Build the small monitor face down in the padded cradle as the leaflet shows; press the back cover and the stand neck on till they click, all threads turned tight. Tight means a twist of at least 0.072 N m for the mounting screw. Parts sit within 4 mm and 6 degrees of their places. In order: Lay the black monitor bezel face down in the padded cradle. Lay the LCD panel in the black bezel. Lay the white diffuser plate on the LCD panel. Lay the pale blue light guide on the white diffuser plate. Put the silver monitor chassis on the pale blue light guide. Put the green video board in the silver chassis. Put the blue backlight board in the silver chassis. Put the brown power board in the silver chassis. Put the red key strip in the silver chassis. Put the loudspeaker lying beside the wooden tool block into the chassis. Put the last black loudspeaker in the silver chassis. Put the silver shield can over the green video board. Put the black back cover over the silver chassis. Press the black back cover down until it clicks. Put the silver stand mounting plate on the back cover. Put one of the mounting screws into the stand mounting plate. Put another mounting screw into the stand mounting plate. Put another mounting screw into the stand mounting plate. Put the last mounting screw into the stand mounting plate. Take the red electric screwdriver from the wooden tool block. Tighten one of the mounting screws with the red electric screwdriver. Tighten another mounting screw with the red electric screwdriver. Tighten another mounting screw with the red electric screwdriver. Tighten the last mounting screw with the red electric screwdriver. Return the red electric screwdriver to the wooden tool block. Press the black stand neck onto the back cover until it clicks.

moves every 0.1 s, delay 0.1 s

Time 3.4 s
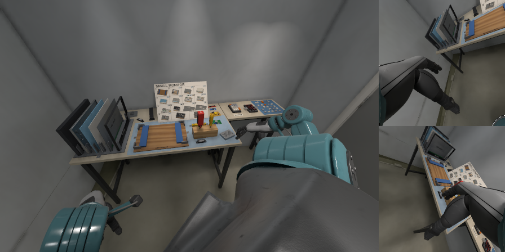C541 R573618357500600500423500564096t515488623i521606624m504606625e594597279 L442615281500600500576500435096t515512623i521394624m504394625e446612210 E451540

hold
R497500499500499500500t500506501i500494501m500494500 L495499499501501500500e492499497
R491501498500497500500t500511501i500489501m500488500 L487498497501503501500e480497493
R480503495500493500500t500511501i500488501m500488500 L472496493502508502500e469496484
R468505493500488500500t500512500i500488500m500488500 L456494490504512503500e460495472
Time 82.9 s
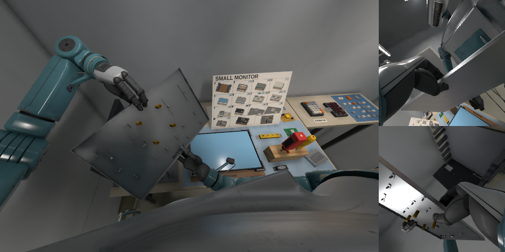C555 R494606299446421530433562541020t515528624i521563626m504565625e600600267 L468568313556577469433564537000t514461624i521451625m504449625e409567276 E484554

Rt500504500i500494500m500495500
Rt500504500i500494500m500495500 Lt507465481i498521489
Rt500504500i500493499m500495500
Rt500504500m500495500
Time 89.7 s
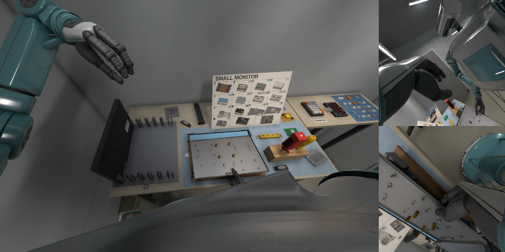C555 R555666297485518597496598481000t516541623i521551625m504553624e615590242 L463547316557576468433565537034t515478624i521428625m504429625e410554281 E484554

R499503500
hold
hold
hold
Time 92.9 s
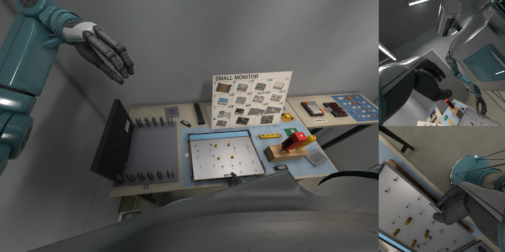C555 R554667291491543590504590457020t515529624i521565625m504564625e615590247 L463547316557576468433565537034t515478624i521428625m504429625e410554281 E484554

R499499514
R499499514
R499499513
R499499512
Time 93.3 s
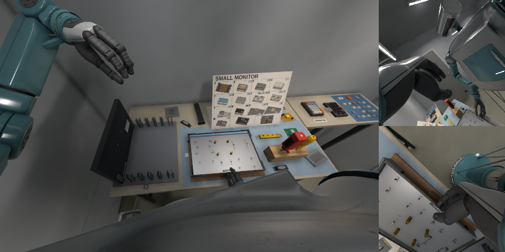C555 R553666297491543590504590457020t515529624i521565625m504565625e614591250 L463547316557576469433565537034t515478624i521428625m504429625e410554281 E484554

R500499510
R500500507
hold
Rm500499500
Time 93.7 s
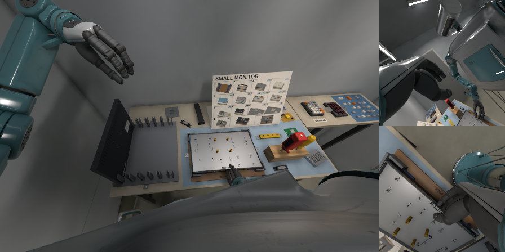C555 R553666300491543590504590457020t515529624i521565625m504565625e614591252 L463547316557576469433565537034t515478624i521428625m504429625e410554281 E484554

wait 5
R500501500
hold
hold
hold
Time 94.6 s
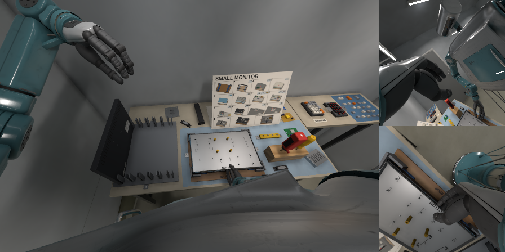C555 R553666300491543590504590457020t515529624i521565625m504564625e614591252 L463547316557576468433565537034t515478624i521428625m504429625e410554281 E484554

R500492494
R502484489499502500500t500497500i500503500m500503500
R507479494495507503500t500492500i500508500m500508500
R512478504491513507500m500508500
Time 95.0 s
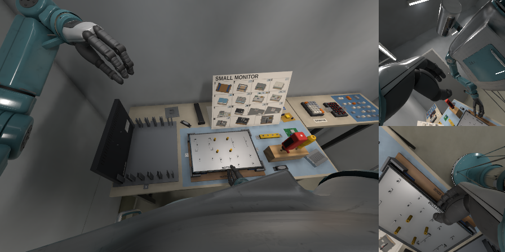C555 R554662297493544589502590456022t515528624i521566625m504565625e615590251 L463547316557576468433565537034t515478624i521428625m504429625e410554281 E484554

R518480519487521512500i500505500
R523483531483527515500
R524485537481529517500
R525485539481530517500
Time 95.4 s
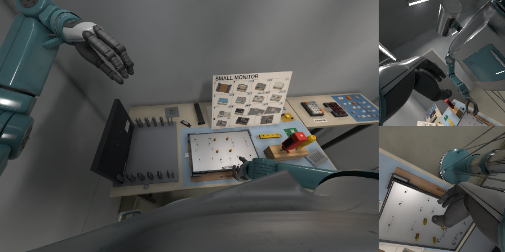C555 R562655306510562578471576442035t515522624i521572625m504572625e622581259 L463547316557576468433565537034t515478624i521428625m504429625e410554281 E484554

R526485539481530517500
R526485539481530517500
R526485539481530517500
R526485539482530517500
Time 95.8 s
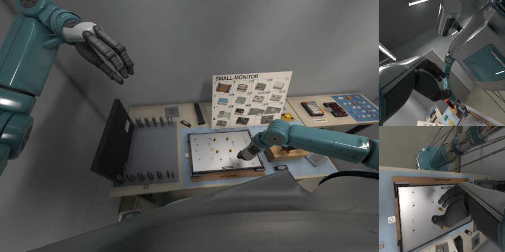C555 R574649321521584550430548447036t515522624i521572625m504572625e627568269 L463547316557576469433565537034t515478624i521428625m504429625e410554281 E484554

R527485539482530517500
R527486538481530518500
R526487536482528517500
R524489532484525515500
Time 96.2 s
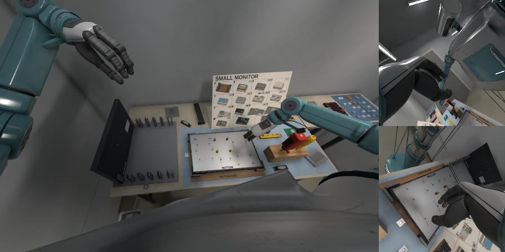C555 R585644336512598517404516475036t515522624i521572625m504572625e625568274 L463547316557576469433565537034t515478624i521428625m504429625e410554281 E484554

R518493523488519510500
R511496515493512506500
R505498507497506503500
hold
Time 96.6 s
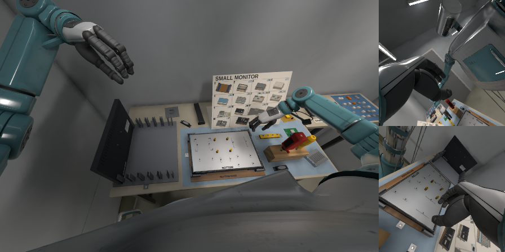C555 R591641344500600500400500497036t515522624i521572625m504572625e619573281 L463547316557576469433565537034t515478624i521428625m504429625e410554281 E484554

hold
R501501499500500499500
hold
R500500500 B499494501
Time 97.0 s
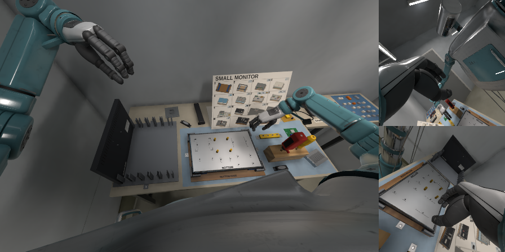C555 R591641344500600500400500498036t515522624i521572625m504572625e618573281 L463547316557576469433565537034t515478624i521428625m504429625e410554281 E484554

B498485502
B496474503
B495463504
B494454505
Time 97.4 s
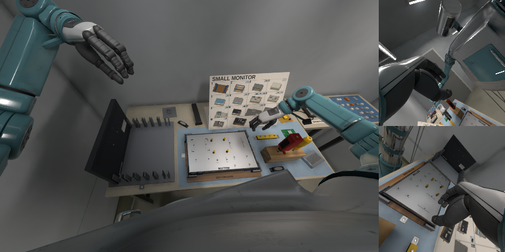C555 R591641344500600500400500498036t515522624i521572625m504572625e617573281 L463547316557576469434565537034t515478624i521428625m504429625e408554281 E484554

B493447506
B492441507
B492437507
B492435508
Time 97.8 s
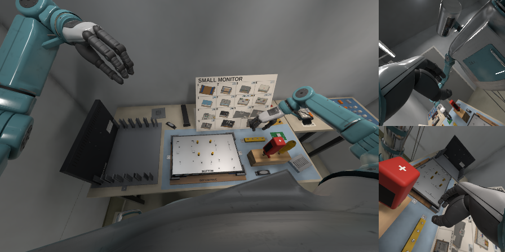C555 R591641344500600500400500498036t515522624i521572625m504572625e616573280 L463547316557576469434565537034t515478624i521428625m504429625e407554281 E484554

B492434508
B492435508
B492439507
B492444506
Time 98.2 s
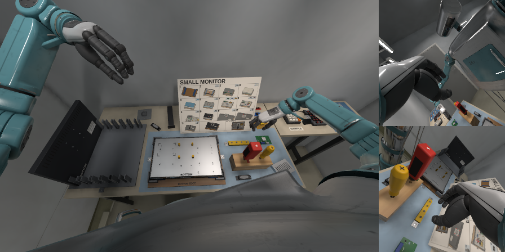C555 R591641344500600500400500498036t515522624i521572625m504572625e615573280 L463547316557576468433565537034t515478624i521428625m504429625e406554281 E484554

L498500500 B493450506
B495458505
B496467504
B497477502
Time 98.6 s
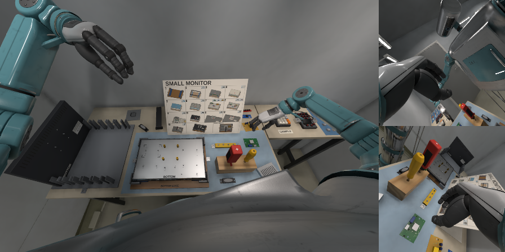C555 R591641344500600500400500498036t515522624i521572625m504572625e616573281 L463547316557576469433565537034t515478624i521428625m504429625e407554281 E484554

B498488501
hold
hold
hold
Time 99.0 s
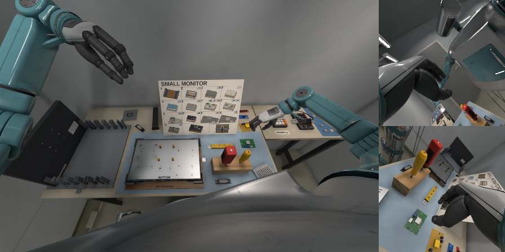C555 R591641344500600500400500498036t515522624i521572625m504572625e618573281 L463547316557576468433565537034t515478624i521428625m504429625e410554281 E484554

hold
hold
hold
hold
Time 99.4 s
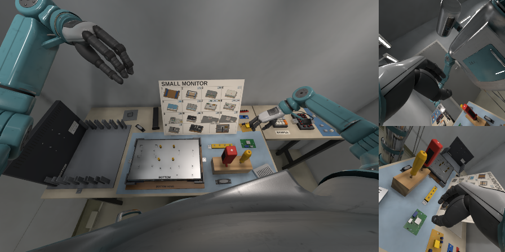C555 R591641344500600500400500498036t515522624i521572625m504572625e618573281 L463547316557576469433565537034t515478624i521428625m504429625e409554281 E484554

hold
R500506500e498510499 L500505500e509514503
R500514500e495524498 L500514500e517529506
R500522500e494532498 L501523501e519537506
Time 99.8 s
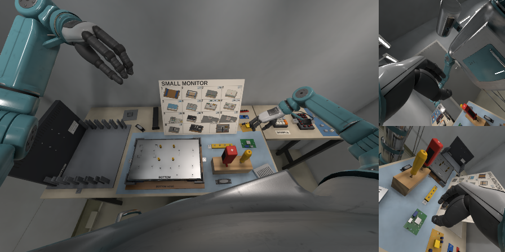C555 R591641344500600500400500498036t515522624i521572625m504572625e618573281 L463547316557576469434565537034t515478624i521428625m504429625e411554281 E484554

R500525500e494533498 L500525501e512534504
R500525500e494532499 L500524500e505530503
R500521500e496530499 L500520500e501525503
R500513500e499525498 L500513500e500520504
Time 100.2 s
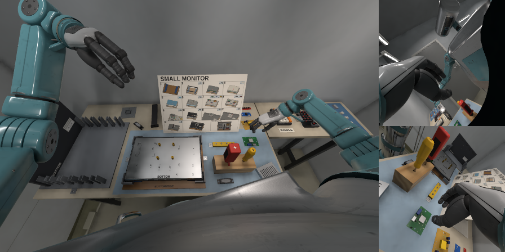C555 R591643343500600500400500498036t515522624i521572625m504572625e616578278 L463549315557576468433565537034t515478624i521428625m504429625e417560281 E484554

Re499514498
L501500499
hold
hold
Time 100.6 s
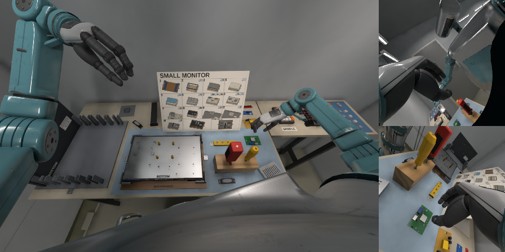C555 R592641342500600500400500498036t515522624i521572625m504572625e616581277 L463546314557576469433565537034t515478624i521428625m504429625e417561282 E484554

hold
R500514501
R499527502
R498533502
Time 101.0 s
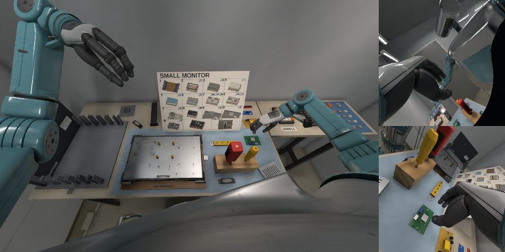C555 R592645342500600500400500498036t515522624i521572625m504572625e615581277 L464547314557576469433565537034t515478624i521428625m504429625e417561282 E484554

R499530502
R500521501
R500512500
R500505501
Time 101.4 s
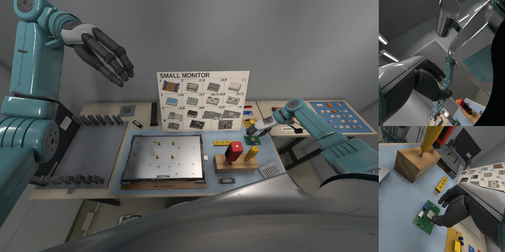C555 R591655343500600500400500498036t515522624i521572625m504572625e609586280 L463547314557576469433565537034t515478624i521428625m504429625e417561281 E484554

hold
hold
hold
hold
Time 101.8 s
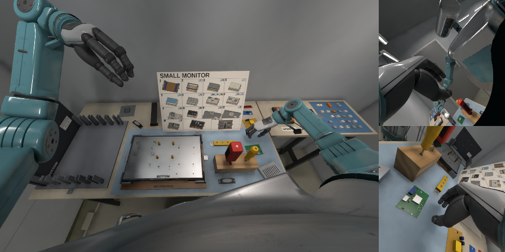C555 R591656343500600500400500498036t515522624i521572625m504572625e608586281 L463547314557576469433565537034t515478624i521428625m504429625e417561281 E484554

R499497485500497500500 L506498502e499496501
R498494471500494500500 L513496504e499491503
R498494464500493500500 L526493506e503485506
R498497466500493500500 L536490509e507479508
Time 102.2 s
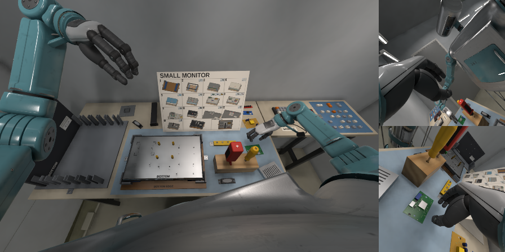C555 R591654335500600500400500493036t515522624i521572625m504572625e612586275 L467546315557576468433565537034t515478624i521428625m504429625e417560282 E484554

R499503479 L537488510e509476509
R499507492499498501500 L528486509e509478508
R499505499 L505485503
L482485496
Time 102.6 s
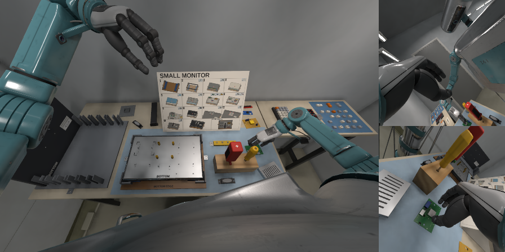C555 R590656328500600500401500487036t515522624i521572625m504572625e616585268 L480540319556576468434565537034t515478624i521428625m504429625e420550285 E484554

R500500500 L465487490
L461489488
L469493491
L481495495
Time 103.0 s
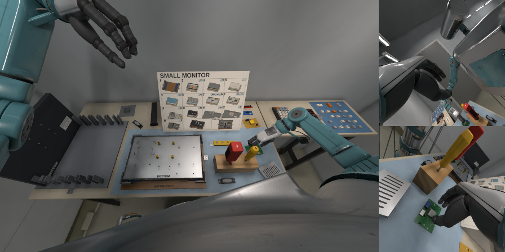C555 R590656328500600500401500487036t515522624i521572625m504572625e616585269 L467535315557576469433565537034t515478624i521428625m504429625e414549283 E484554

L492497498
L497499499
hold
hold
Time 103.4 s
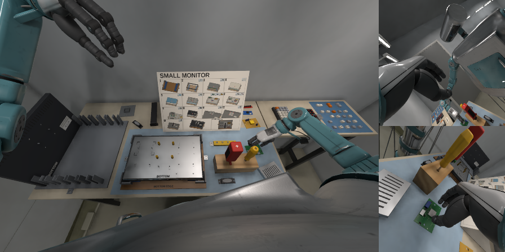C555 R590656328500600500401500487036t515522624i521572625m504572625e616585268 L463534314557576469433565537034t515478624i521428625m504429625e411549282 E484554

R500507499500500499500
R500514499
R500517499500499500500
R500516499
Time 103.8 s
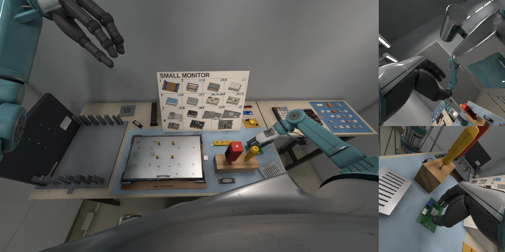C555 R590660327500600500401500487036t515522624i521572625m504572625e615586269 L463534314557576469433565537034t515478624i521428625m504429625e411549282 E484554

R500512499
R500509499501500499500
hold
hold
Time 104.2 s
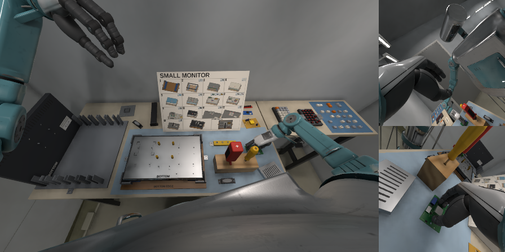C555 R590664327501600500401501486035t515522624i521572625m504572625e613588270 L463534314557576469433565537034t515478624i521428625m504429625e411549282 E484554

hold
Rt500505500i500495500m500495500
hold
Rt500505500m500495500
Rt500504500i500495500m500495500
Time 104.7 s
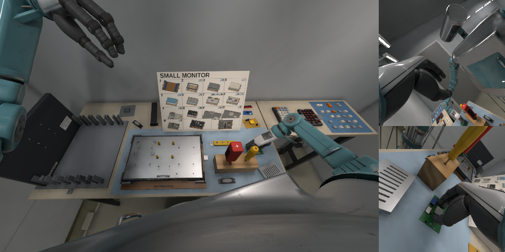C555 R590664327501600501401501486028t515525624i521569625m504568625e613588270 L463534314557576469433565537034t515478624i521428625m504429625e411549282 E484554

Rt500504500i500495500m500495500
Rt500504500i500495500m500495500
Rt500499500i500495500m500495500
Ri500495500m500495500
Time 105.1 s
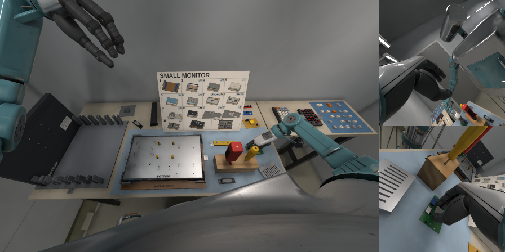C555 R590664327501600501401501487020t515528625i521564625m504563626e613588270 L463534314557576469433565537034t515478624i521428625m504429625e411549282 E484554

Ri500495500m500500499
Ri500494500
Rt500504499i500498499m500498499
Rt501511498i500495498m500495499
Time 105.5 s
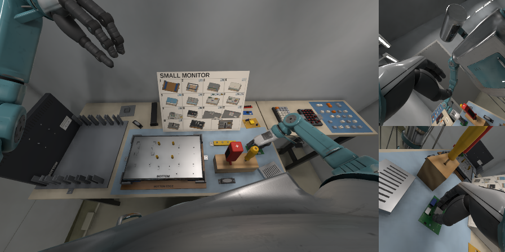C555 R590664327501600501401501487020t515525625i521559626m504562625e613588270 L463534314557576469433565537034t515478624i521428625m504429625e411549282 E484554

Rt501517496i499492497m500493499
Rt502518495i499490496m500494498
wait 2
R500489500
R498477502
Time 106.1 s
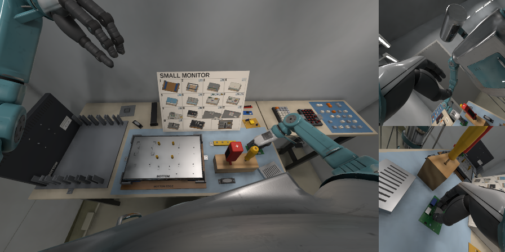C555 R590664327501600501401501486017t515527624i521559625m504559625e613588270 L463534314557576469433565537034t515478624i521428625m504429625e411549282 E484554

R487470512500501499500
R473469522501501498500
R460470530501502497500
R452472534501502497500
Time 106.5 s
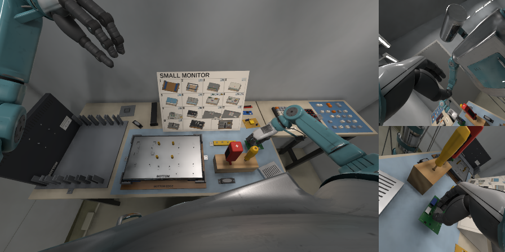C555 R585653332503600501401503487017t515528624i521559625m504559625e615586271 L463534314557576469433565537034t515478624i521428625m504429625e411549282 E484554

R446472532501502497500
R442472528500502496500
R439474521499502496500
R437475516498502496500
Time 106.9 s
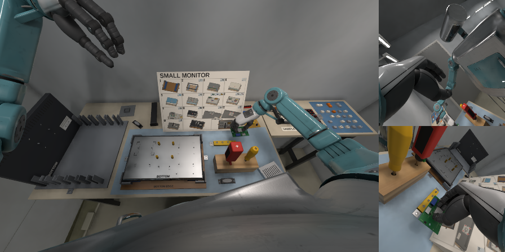C555 R563641345508600502401508490017t515528624i521559625m504559625e606587283 L463534314557576468433565537034t515478624i521428625m504429625e411549282 E484554

R435477510497501496500t500516496i500490497m501494498
R434479506497501496500
R433482500496501496500
R433484496496501496500
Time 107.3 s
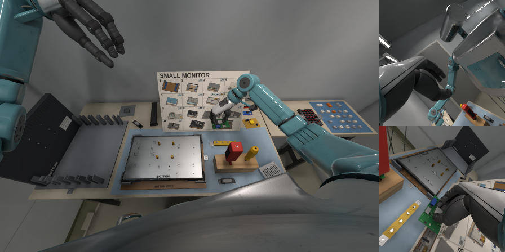C555 R536632349515599498401514492017t515528624i521559625m504560625e589589296 L463534314557576468433565537034t515478624i521428625m504429625e411549282 E484554

R432487493496501497500
R432490490496501498500
R433494487496501499500
R433497485497501500500
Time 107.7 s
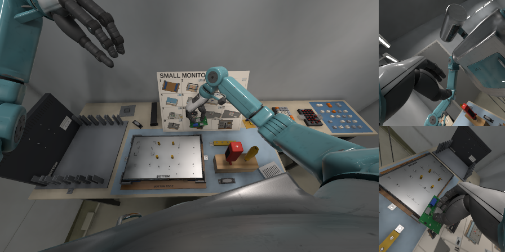C555 R508626346520598491402519492017t515527624i521559625m505560626e569588305 L463534314557576468433565537034t515478624i521428625m504429625e411549282 E484554

R434503482m500493497
R435508480500501502500
R438515479501501505500
R440521479503502507500
